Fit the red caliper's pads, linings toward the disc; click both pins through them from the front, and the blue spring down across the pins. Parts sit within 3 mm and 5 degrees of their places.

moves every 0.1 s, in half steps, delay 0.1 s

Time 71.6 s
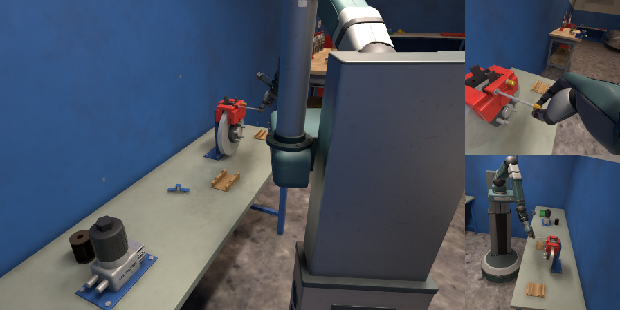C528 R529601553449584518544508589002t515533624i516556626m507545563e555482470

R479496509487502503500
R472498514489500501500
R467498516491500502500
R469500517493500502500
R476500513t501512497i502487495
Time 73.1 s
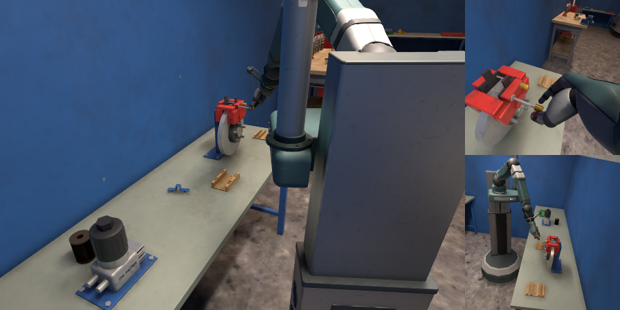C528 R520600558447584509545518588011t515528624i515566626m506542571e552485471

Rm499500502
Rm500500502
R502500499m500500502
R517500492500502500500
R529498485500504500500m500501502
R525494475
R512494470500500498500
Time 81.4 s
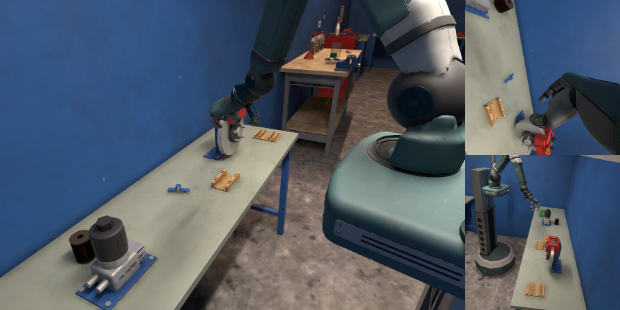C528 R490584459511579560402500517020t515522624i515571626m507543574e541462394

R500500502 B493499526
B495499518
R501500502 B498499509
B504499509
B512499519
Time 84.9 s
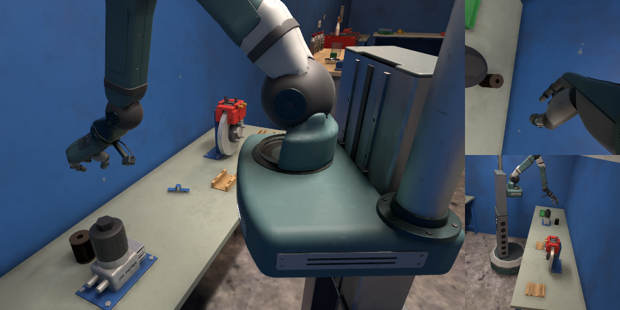C528 R407595420485580559403500476020t515522624i515571626m507543574e470469387

R542540589502520500500
R542542587500520500500
R544542589500522500500
R544542587500520500500
R542544587502520500500
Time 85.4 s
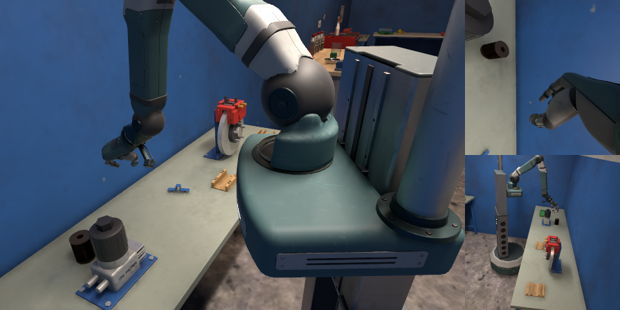C528 R418606443497580561400500496020t515522624i515571626m507543574e469479402

R542544587502520500500
R543546585500518498500
R543548583500518498500
R543550583500518500500
R541552583502518500500
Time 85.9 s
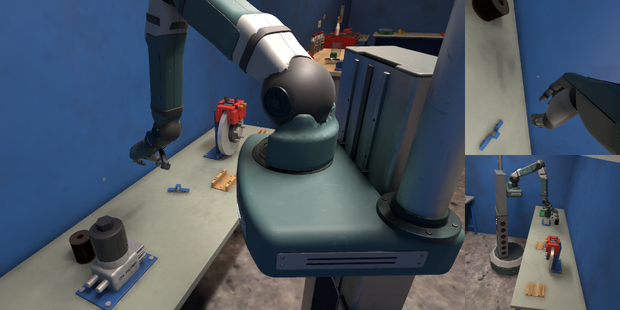C528 R430619466508579560401500513020t515522624i515571626m507543574e472491417

R540554580502516500500
R539558576500516500500
R537562573500514500500
R534566568500512500500
R529574557502510500500
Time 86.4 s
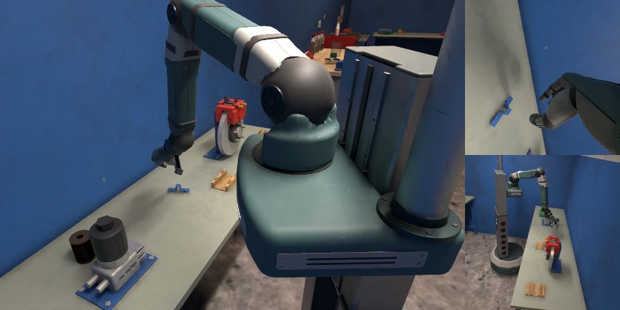C528 R440635487517579558404500528020t515522624i515571626m507543574e476509429

R522576543502508500500
R513564524
R504546509
R500524500500500500500
R500508498
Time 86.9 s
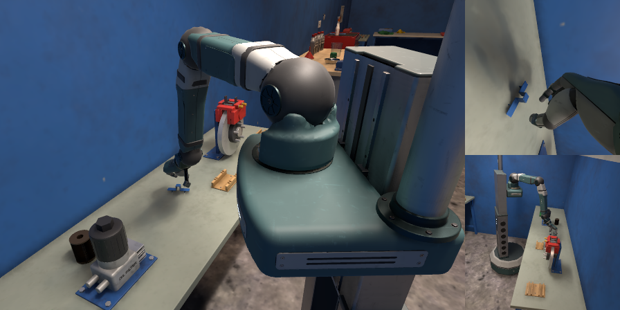C528 R445651495520579558405500532020t515522624i515571626m507543574e478524434

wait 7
R498500500
hold
hold
hold
R493500494500498500500
R484502488500496500500
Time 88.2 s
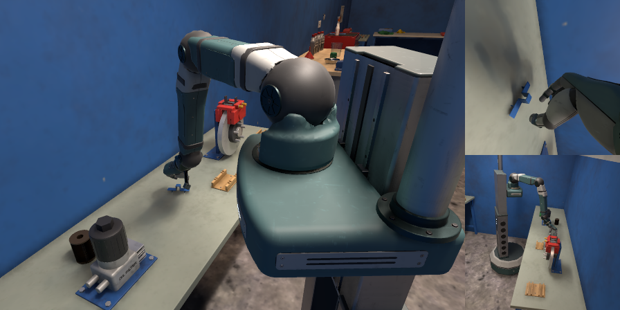C528 R444652494520579558405500532020t515522624i515571626m507543574e477524433

R483502487500496500500
R486500490
R491500494500498500500
hold
hold
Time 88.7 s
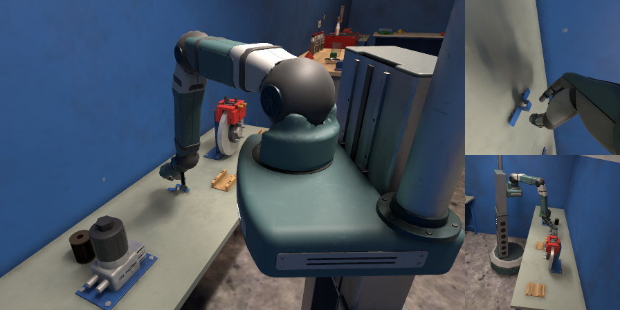C528 R441652492518579558404500530020t515522624i515571626m507543574e475525432

hold
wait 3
R501514502
R501528502
R501532502
R500528500t500505500i500494500
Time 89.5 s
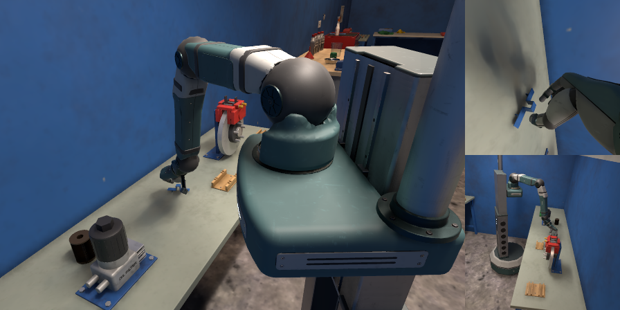C528 R441657492518579558405500530020t515522624i515571626m507543574e475529433

R500518498
R500508500t500505500i500494500
Rt500504500i500494500
Rt500504500i501494500
Rt500504500i501493500
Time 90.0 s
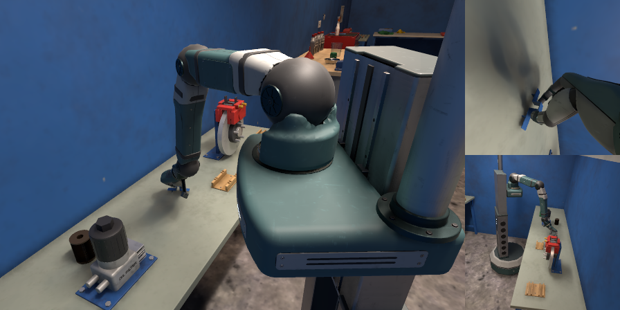C528 R441660492518579558405500530008t515529624i515562626m507543574e475532433

Rt500504500i501493500
Rt500503499i500495498
Rt500507498i501492497m500500497
Rt500508498
Rt500510497i501491497m500500497
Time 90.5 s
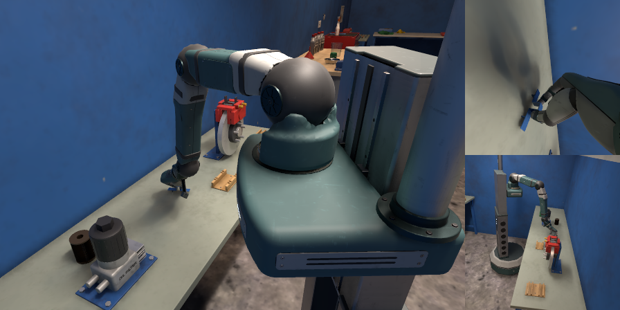C528 R441660492518579558405500530006t515530624i516559626m507543572e475532433

Rm500500497
Rt501509498m500500497
hold
Rm500500497
R500496500
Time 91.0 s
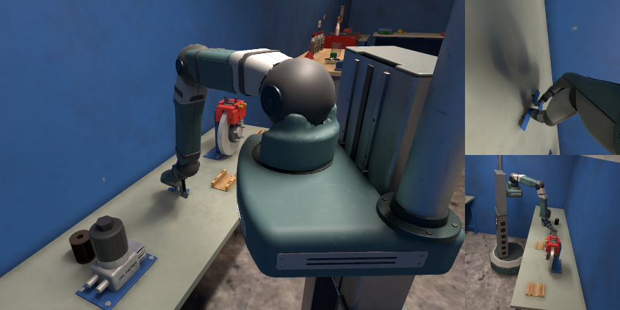C528 R441660492518579558405500530006t516530624i516559626m507544568e475532433

R500474500m500500497
R500450498
R500422498m500500497
R501402496
R501392494
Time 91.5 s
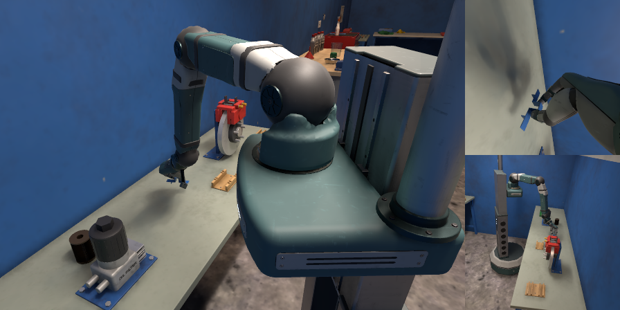C528 R441644492518579559404500530006t516530624i516559626m507544564e476516431

R502390492m500501499
R502390492
R504388493500500500500
R504390493
R502390492
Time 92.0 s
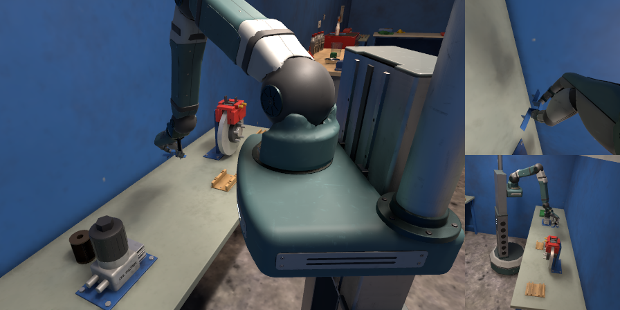C528 R441614489517579559404499529006t516530624i516559626m507545563e481489423

R501394494
R501400494500500500500
R503420495
R503444495
R500472498
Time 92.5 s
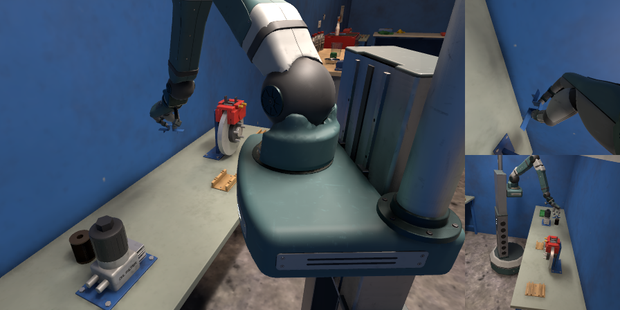C528 R442590487517579559404499529006t516530624i516559626m507545563e488472412

R500492502
hold
hold
hold
B500500505
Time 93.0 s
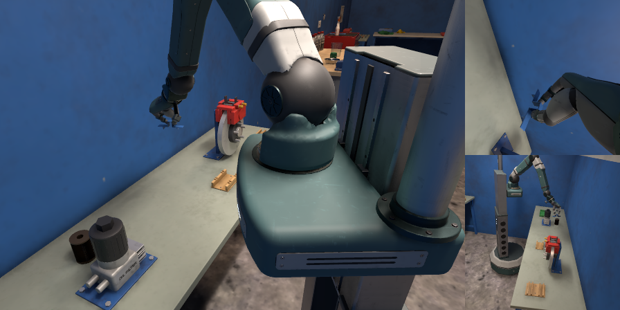C528 R442589487517579559404499529006t516530624i516559626m507545563e488471411

B500500515
B500500526
R499500498 B500500536
B500500545
B500500554
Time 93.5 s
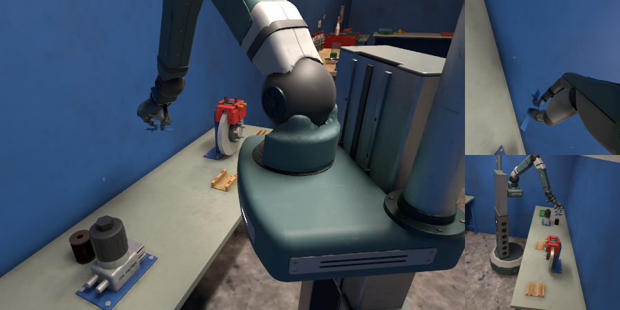C528 R429589476511579560402499519006t516530624i516559626m507545563e483471406

R500500498 B500500561
B500500567
R499498498 B500500572
R498498500500498500500 B500500576
B500500579
